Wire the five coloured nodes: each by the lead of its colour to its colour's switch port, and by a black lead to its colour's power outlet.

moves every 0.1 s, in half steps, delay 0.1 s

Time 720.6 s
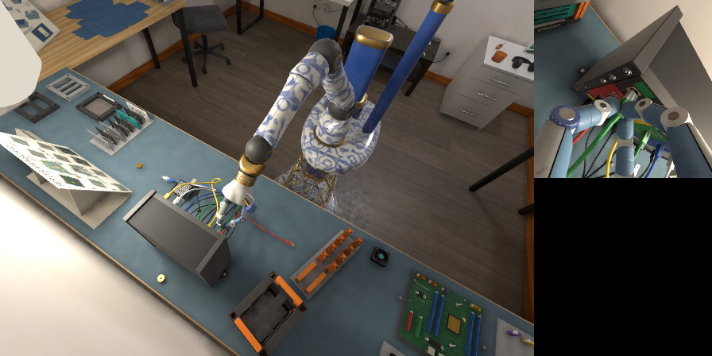C558 R478681320460570441408473529008t500487647i506504643m488510647e548604416

R501500498i502501501m502496498
Rt500504498i500499500m504496497
R499498497
Rm504496498
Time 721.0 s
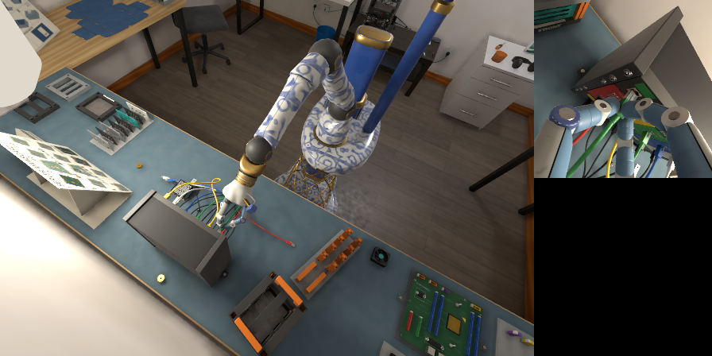C558 R478681320460570441408473529007t500488646i506503643m488510647e548604416

R500500500t500504498i499500499m505495497
Rt500505498i498499499m506494497
Ri500500501
Rt500506497i499500500m508493496
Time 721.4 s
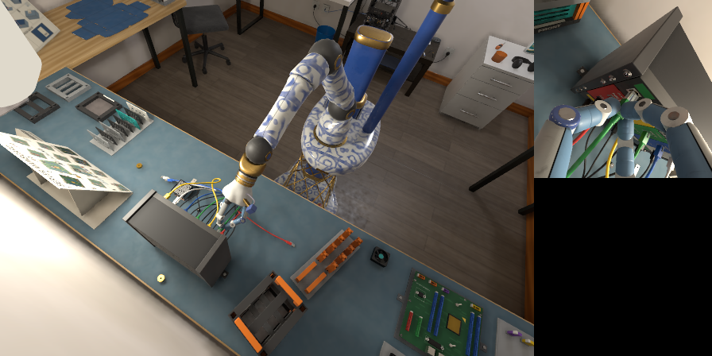C558 R478681320460570441408473529007t500488646i505503643m488510647e548604415

hold
Rt500504498i501500500m506494497
Rm505494497
hold
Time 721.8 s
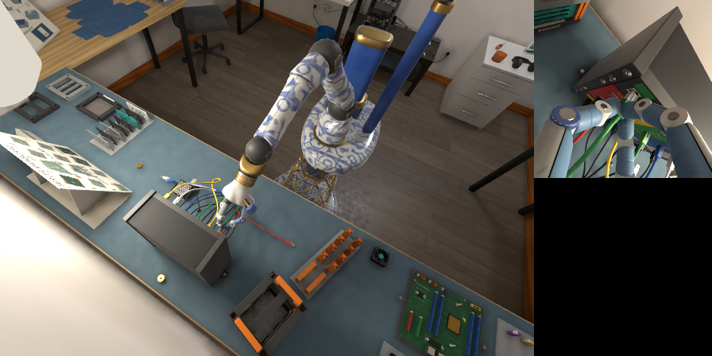C558 R478681320460570441408473529007t500488646i505503643m488510647e548604416

R499500497i501501501
Ri500500501
R498498496m506494496
R498500496m506493496
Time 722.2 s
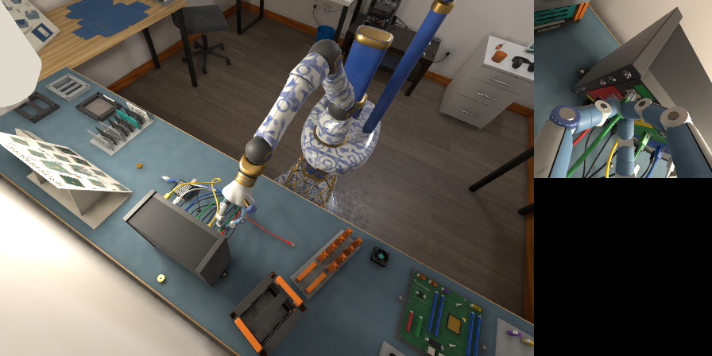C558 R478680319460570441408473529006t500488646i505503643m488510647e548604415

Ri500501500
Ri501501500m505494497
hold
hold
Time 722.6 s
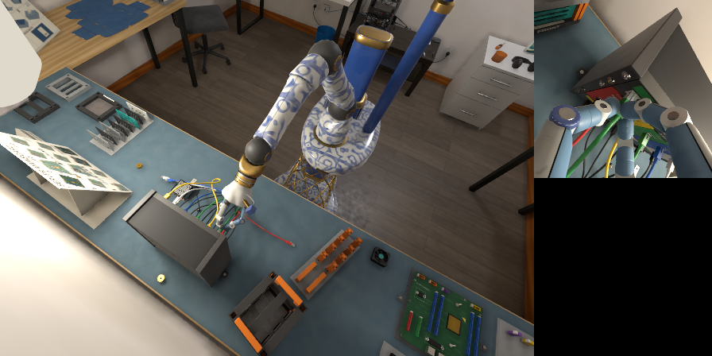C558 R478681319460570441408473529007t500488646i505503643m488510647e548604415

Rt500506498i499500500m507493496
Rt500506497m508493495
Ri498500500m508492495
R498498499499500502500i499500500m507493496
R498500496
R496500495496502502500t500505498i500501500m506493496
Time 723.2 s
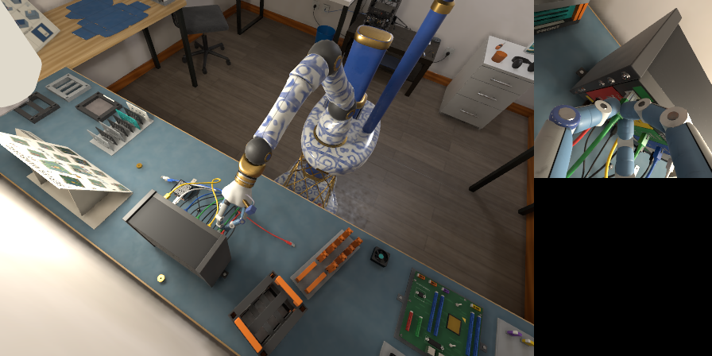C558 R478680319460570441408472529006t500488646i505502643m488510647e548604415

R496502495
R496500495496500502500m507493496
R497500493
R495500492496500502500
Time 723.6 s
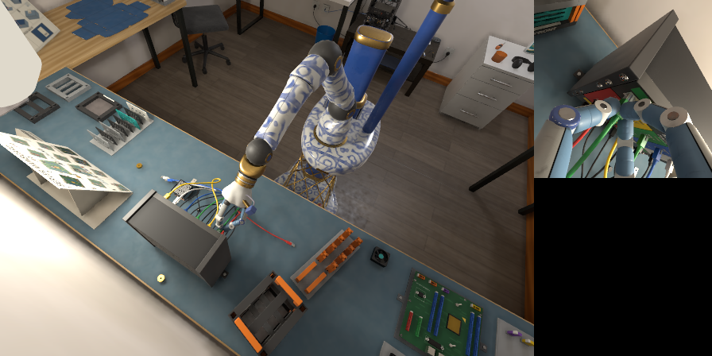C558 R478681319459568440409472530006t500488646i504502642m488510647e548604415

R495500492496500502500
hold
hold
R499500497t500503498m504496498
